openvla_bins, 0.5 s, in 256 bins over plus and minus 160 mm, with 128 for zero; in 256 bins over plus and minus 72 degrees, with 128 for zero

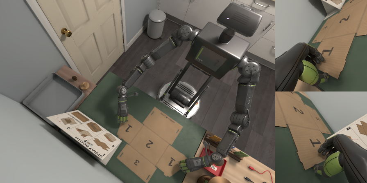R -93 200 1171, -5 67 74, 12 74 -66, 33, tips 15 23 124, 21 70 125, 4 71 126, -12 71 122, -27 74 109. L 312 488 1055, -34 48 81, 92 1 38, 33, tips 14 -22 125, 21 -71 126, 4 -71 126, -12 -71 122, -27 -74 109. Base. Camera 1177, 3 -40 -91

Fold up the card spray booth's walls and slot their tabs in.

135 131 122 128 128 128 91 128 128 128 128 128 128 128 128 128 128 128 128 128 128 128 121 121 126 128 128 128 94 128 127 128 128 128 128 128 128 128 128 128 128 128 128 128 128 128 128
